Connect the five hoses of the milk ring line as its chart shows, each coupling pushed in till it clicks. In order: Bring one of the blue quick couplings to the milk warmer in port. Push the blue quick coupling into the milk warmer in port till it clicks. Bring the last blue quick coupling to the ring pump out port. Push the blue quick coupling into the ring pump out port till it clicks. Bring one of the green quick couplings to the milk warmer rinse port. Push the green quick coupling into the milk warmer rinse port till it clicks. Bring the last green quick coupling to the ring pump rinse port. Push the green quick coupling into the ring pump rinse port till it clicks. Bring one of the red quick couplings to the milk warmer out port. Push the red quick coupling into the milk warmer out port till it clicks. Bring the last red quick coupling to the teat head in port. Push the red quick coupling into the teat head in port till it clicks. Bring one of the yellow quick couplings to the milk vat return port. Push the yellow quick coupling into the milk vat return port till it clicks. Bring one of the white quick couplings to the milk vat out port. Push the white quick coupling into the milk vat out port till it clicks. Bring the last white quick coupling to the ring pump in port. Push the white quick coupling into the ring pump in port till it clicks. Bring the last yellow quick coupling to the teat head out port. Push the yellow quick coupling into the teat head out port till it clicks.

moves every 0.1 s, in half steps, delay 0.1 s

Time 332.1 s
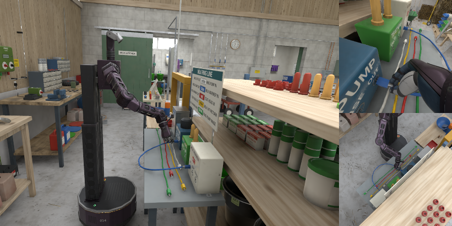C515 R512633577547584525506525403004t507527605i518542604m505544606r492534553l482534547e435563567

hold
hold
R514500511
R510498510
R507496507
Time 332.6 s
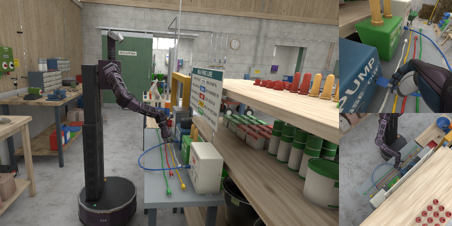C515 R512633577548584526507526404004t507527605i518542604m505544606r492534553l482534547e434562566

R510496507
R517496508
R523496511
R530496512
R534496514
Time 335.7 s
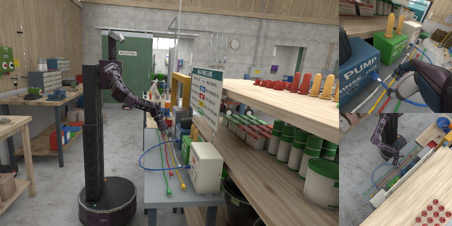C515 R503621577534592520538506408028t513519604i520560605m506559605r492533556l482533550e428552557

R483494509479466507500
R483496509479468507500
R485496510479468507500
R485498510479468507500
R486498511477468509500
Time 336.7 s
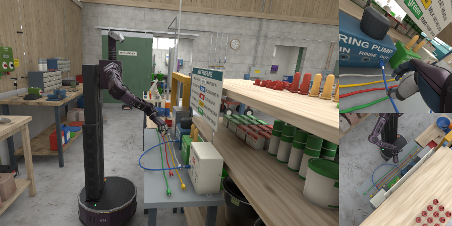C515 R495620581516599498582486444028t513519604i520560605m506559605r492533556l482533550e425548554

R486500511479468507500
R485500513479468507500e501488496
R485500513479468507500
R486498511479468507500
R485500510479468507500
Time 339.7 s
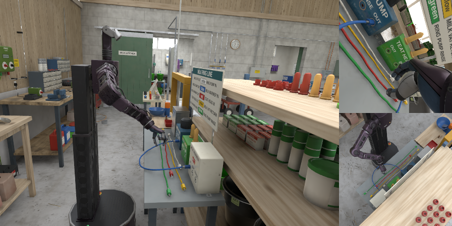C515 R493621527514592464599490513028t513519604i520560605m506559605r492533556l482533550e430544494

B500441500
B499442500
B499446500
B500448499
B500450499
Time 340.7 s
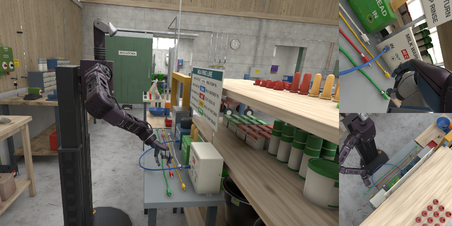C515 R500621472513592464599490513028t513519604i520560605m506559605r492533556l482533550e437545439

B500479500
B500486500
B500492500
hold
hold
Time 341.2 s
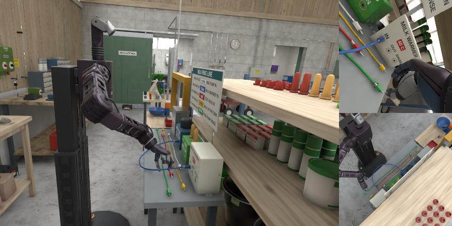C515 R501621462514592464599490513028t513519604i520560605m506559605r492533556l482533550e438545429

hold
hold
hold
R508528494493500499500
R518558490487502499500
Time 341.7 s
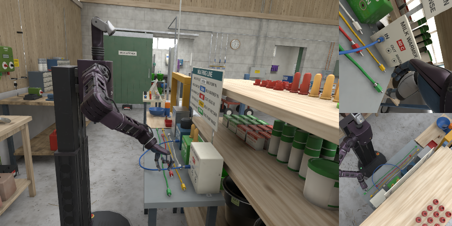C515 R501620462514592464599490513028t513519604i520560605m506559605r492533556l482533550e438545429

R524578487483502497500
R524578484483502497500
R517568480
R510556479494500500500
R507544479
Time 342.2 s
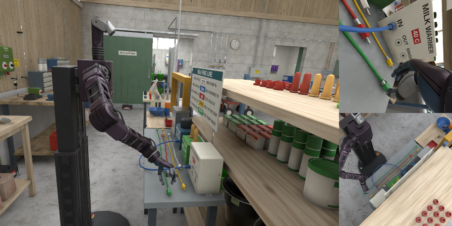C515 R506637457514588454599491512028t513519604i520560605m506559605r492533556l482533550e443556435

R506534483
R503520491
hold
R499504499
Rt501500500i500499500
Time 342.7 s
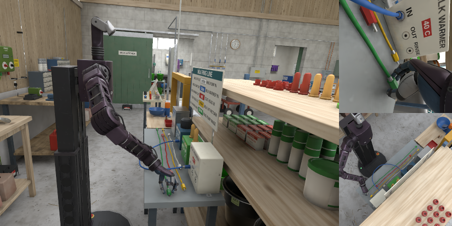C515 R507644454514587453599491513028t512519604i520560605m506559605r492533556l482533550e443560438

hold
Rt501505500i500496500m500495500
hold
Ri500496500m500495500
Rt501504500i500495500m500495500
Rt501504500m500495500
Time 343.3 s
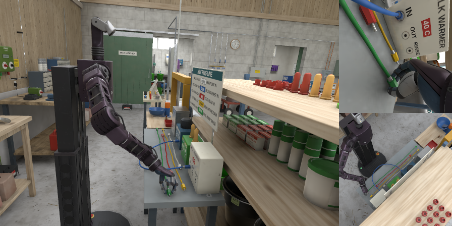C515 R508644454515587453599490513020t512524604i520558605m506554605r492533556l482533550e443560438

Rt500499500i500495500m500499500
Ri500494500
Ri500494500
Ri500493499
Ri500491499
Ri500491499
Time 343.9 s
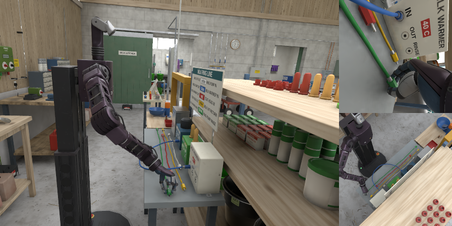C515 R508643454515587453599490513019t512522604i520555606m506553606r492533556l482533550e443560438

hold
Rt501504499i500494498m500497499
Rt502514496i499490496m499493497r500501498l500500498
Rt503522493i498486495m499490496r500500497
Rt503524491i497485494m499490495
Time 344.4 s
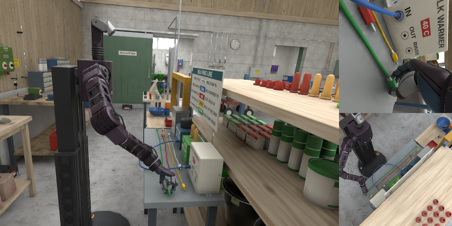C515 R508643453515587453599490513015t513524604i520552606m505551605r492534555l482533549e443560438

Rt502523492r500500498l501500498
Rm500489495r500500498
Rt502521492r500500498l501500498
Rt502522492r500500498l500500498
hold
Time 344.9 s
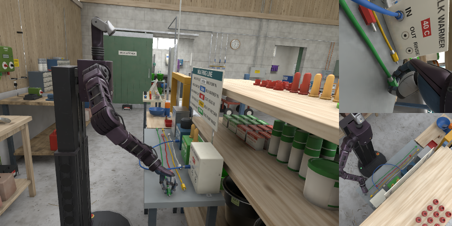C515 R508644454515587453599490513014t512525604i519551606m506551605r492533551l483533547e443560438

Ri499486495r500500498l500500498
R496504501
R496502501
R497490492r500501498l500501499
R500470475
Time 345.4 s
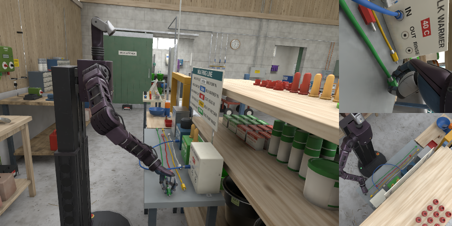C515 R508643453515587453599490513013t512525604i520551606m506551605r492533549l482533544e443560437

R503456463497492500500t502519493i498489496m499491496l500501499
R501460470496478501500t502515495i498491497m499493497r499501499l500501499
R500472483493466504500
R499482496490460504500
R496488504490460504500t502516495r500501500
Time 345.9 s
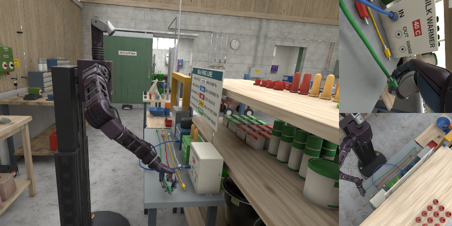C515 R508636447521586453595493529014t512525604i521551606m506551605r491535547l482535543e440552432

R494492509492460503500
R494494509493460504500
R493496510492460506500
R496494510490460504500
R494494511492460503500
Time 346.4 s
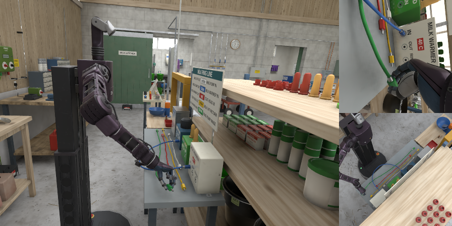C515 R507634448533583455580500560014t512525604i521551606m506551605r492535547l482535543e437547429

R496496513492460503500
R494496511492460506500
R497494511492460506500
R499494513490460504500
R499496513490460504500
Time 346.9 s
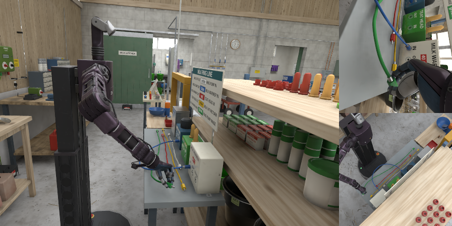C515 R507633451545581463555508583014t513525604i521551606m506551605r492535547l482535543e437544428

R502494513492460503500
R503494511493462504500
R504496513492462506500
R507496515492460506500
R513496515490460504500e520504508
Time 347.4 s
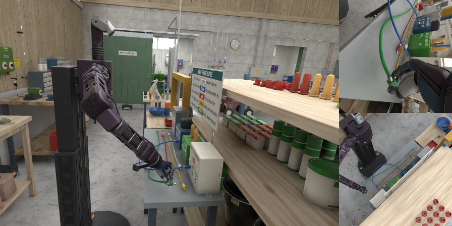C515 R508632454553581473524516596014t513525604i521551606m506551605r492535547l482535543e439542428

R523496517490460504500e521512513
R536496521490460504500e534516520
R547498524493462504500
R555500524493464504500
R560500522493470504500
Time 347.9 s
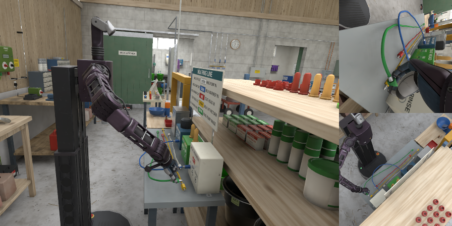C515 R516632459557581486490523597014t513525604i521551606m506551605r492535547l482535543e446545432

R560502516
R545502511497494500500
hold
Rt500516495r500501499
R497498500500500500500i497490496
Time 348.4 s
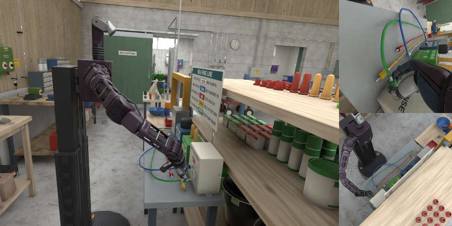C515 R527632462557581490479526594014t513525604i521551606m506551605r492535547l482535543e456549440

Rt500518494i497489496m499492497
Rt501520493i497487495m499491496
Rt501522492i498486495m499490496
hold
R497498503
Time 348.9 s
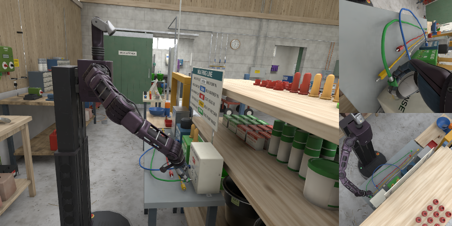C515 R526632462557581491479526594013t513525604i520551606m505551605r492536547l482535543e456549440

Rm500490495
hold
hold
hold
hold
R507500504501500496500
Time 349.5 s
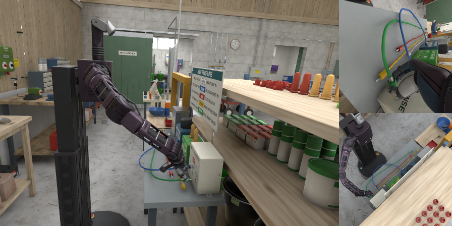C515 R526632462557581490479526594013t512525604i521550606m505550605r492536547l482535543e456549440

R514502506501502493500
R514502506
R510500507t501520493i497489496m500491496
R511498506t501522491i497488495m500490495
R514496503500498500500t500519493i498489496m500492496
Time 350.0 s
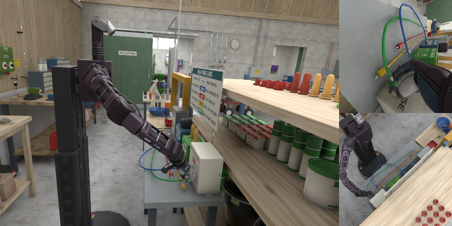C515 R529633462560580491481526595013t512525604i520550606m505550605r492536547l482535543e457551442

R517496503500496500500t500516495i498491497m500494497
R517498503499494501500t500515495
R518498504499494501500t500516495i498490497m500493497
R520498505500494500500t499518494i498488496m500492497
Rt499520492i498487495m500491496
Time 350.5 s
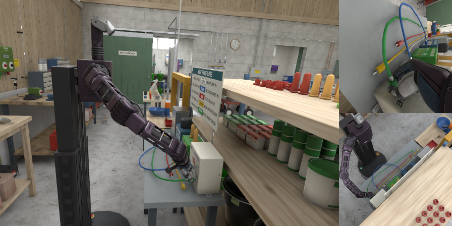C515 R533633463559580492478526594013t513525604i520551606m505551604r492536547l482535543e460553445

Rt499521492i497486495m499490496
Rt498521492
Ri498487495
hold
Rt498515495i499490496m500493497
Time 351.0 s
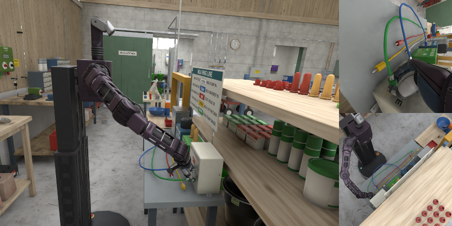C515 R533633463559580494476525594012t514526604i519551606m505551604r492536547l482535543e461553446

R506500503t499504499i499498499m500498499
R499500501t500499500i499502500m500501500
R480500500499504499500t500497500i499504500m500504500
R463500497499508499500t500496500i499504500m500504500
R455500498500510497500
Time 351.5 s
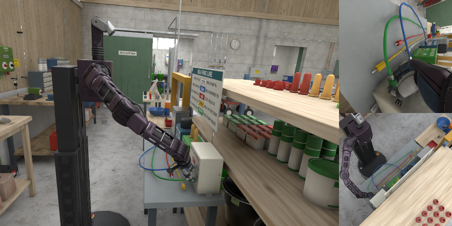C515 R533633463560580493477526594016t514524604i520553606m505552604r492536547l482535543e460553445

R460498498501508499500t500499500i499505500r500499501l500500501
R477496500t499500500i500503500m500502501l501498502
Rr500498505l500498504
Rm500502501r500499504l500499503
R499500501t499500501l500500502
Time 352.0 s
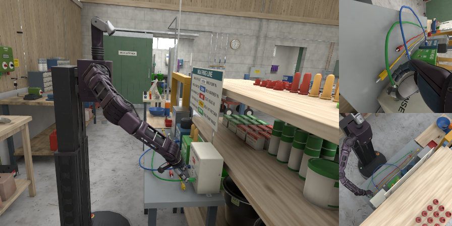C515 R526633462560579490482525595023t514522604i519558606m505556605r492535548l482533545e454550439

Ri501497499m500499500r500500505l501500504
R497500500499500499500t499504500i501493499m500495500
Rt500505500
Rt500505500m500495500l500500501
Rt500504500i500496500m500495500
